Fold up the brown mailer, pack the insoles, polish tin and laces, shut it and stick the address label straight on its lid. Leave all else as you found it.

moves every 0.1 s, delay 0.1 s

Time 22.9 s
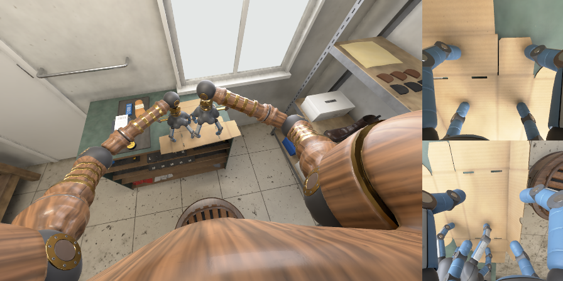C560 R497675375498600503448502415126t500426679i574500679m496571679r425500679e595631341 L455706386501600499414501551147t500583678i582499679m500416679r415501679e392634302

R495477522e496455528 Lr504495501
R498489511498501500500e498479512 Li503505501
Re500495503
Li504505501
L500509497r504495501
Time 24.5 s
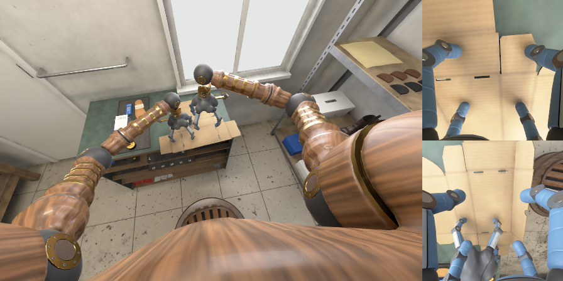C560 R496668381499600498447498415129t500426679i575500679m500575679r425500679e595612353 L455706384500600500417501556148t500584679i583502679m500416679r417499678e392634301

R497498506 L499506498500500499500i506500500
R491496517 L498501502499496499500t500500499e501497504
R486494528500499500500 L494496503499494499500
R484493534 L489493500500495500500i500499500r502501501
R483492535 L480492493500497500500i496498500r498503500
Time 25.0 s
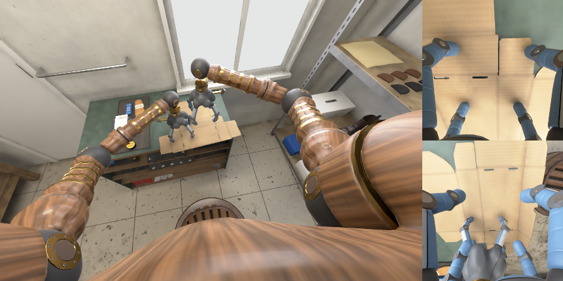C560 R492666390499600497448498415129t500426679i575500679m500575679r425500679e590610355 L454705385501600499414502551148t500584678i588502679m500416679r420496679e392633302

R484492533 L467493485t500500501r497503500
R484493532 L460496479
R485494531501499500500e474484510 L461499476500500501500r498501500
R486495530e474485509 L464500473i499500500
R487496529e474486508 L465500468499500502500
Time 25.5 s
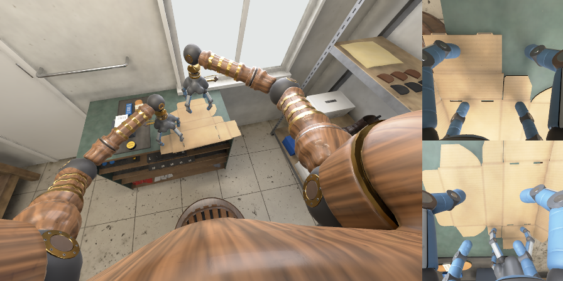C560 R483663409500600497449497414129t500426679i575500679m500575679r425500679e577602362 L436703376501600500413501549148t500584679i584500679m500416679r417499679e381635290

R488497528 L467500465499500503500
R489497526 L472499467499500503500
R490497524502499500500 L480501475498500502500
R490498523 L490503486498500502500
R491499523 L497506494
